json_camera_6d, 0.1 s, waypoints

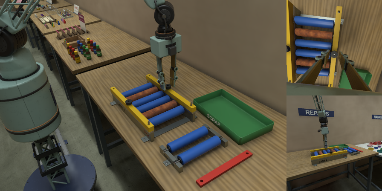R 121 -60 1194, 10 84 53, 88 -32 35, 43. Base. Camera 715, -10 -84 -54
{"arm": {"position": [0.121, -0.060, 1.194], "rotation": [-0.469, -0.434, 0.769, 0.878, -0.324, 0.352], "gripper": 0.043}, "base": [0.000, 0.000, 0.000]}

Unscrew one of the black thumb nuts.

{"arm": {"position": [0.121, -0.060, 1.194], "rotation": [0.003, -0.536, 0.844, 0.995, -0.079, -0.054], "gripper": 0.043}, "base": [0.000, 0.000, 0.000]}
